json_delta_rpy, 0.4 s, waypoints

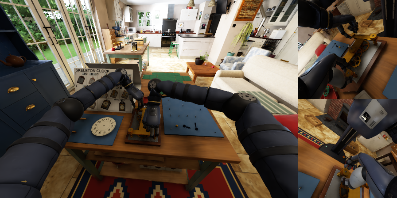R 439 -4 83, 0 0 -100, -100 9 0, 29, tips 15 25 124, 24 68 125, 7 69 126, -10 40 66, -21 39 60. L 614 114 82, 0 -1 -100, 44 90 -1, 16, tips 16 -31 124, 24 -63 125, 6 -60 125, -10 -42 56, -22 -41 51. Base. Camera 138 6 506, 80 5 -60, 6 -100 0

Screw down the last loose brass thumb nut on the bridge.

{"right": {"position": {"x": -0.4, "y": -0.4, "z": 0.0}, "rotation": {"roll": 0.1, "pitch": -0.2, "yaw": -0.5}, "grip": 0.20, "thumb": {"thumb_x": 0.0, "thumb_y": 5.0, "thumb_z": 0.0}, "index": {"index_x": 0.0, "index_y": -3.7, "index_z": 1.0}, "middle": {"middle_x": 0.0, "middle_y": -6.0, "middle_z": -1.0}, "ring": {"ring_x": 0.0, "ring_y": 0.1, "ring_z": -0.6}, "little": {"little_x": -0.2, "little_y": 0.0, "little_z": -0.3}}, "left": {"position": {"x": -0.9, "y": 0.0, "z": 0.2}, "rotation": {"roll": 0.2, "pitch": 0.0, "yaw": 0.5}, "thumb": {"thumb_x": -0.1, "thumb_y": 1.2, "thumb_z": 0.0}, "index": {"index_x": 0.1, "index_y": -1.0, "index_z": 0.0}, "middle": {"middle_x": 0.0, "middle_y": -1.1, "middle_z": 0.0}, "ring": {"ring_x": -0.1, "ring_y": -0.2, "ring_z": -0.1}, "little": {"little_x": 0.3, "little_y": 0.0, "little_z": 0.0}}}
